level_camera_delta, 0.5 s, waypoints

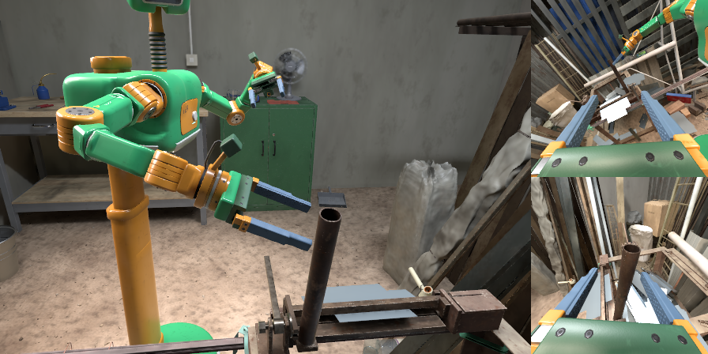R 65 265 482, 93 37 -1, -9 21 -97, 80. L 9 147 1028, 7 28 -96, -93 38 4, 80. Camera 554, 1 36 93, 100 -2 0

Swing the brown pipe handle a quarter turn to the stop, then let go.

R552530486501500499500 L500500500500500500500
